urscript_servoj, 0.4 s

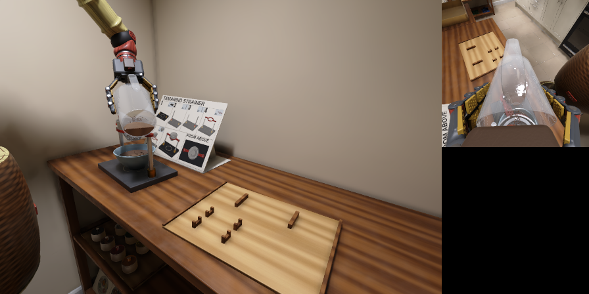R joints -4 11 26 99 -34 69 139, 485 -115 263, -27 -55 -79, -90 44 1, 113. Torso joints 293. Base. Camera 80 -757 384, 76 56 -32, 60 -80 3
servoj([-0.0676, 0.1849, 0.4453, 1.7342, -0.5973, 1.2119, 2.4300])
rq_move(37)
set_torso([0.293])
set_base([0.000, 0.000, 0.0000])

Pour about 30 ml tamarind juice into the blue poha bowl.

servoj([-0.0728, 0.1712, 0.4448, 1.7436, -0.5917, 1.2053, 2.4237])
rq_move(55)
set_base([0.000, 0.000, 0.0003])
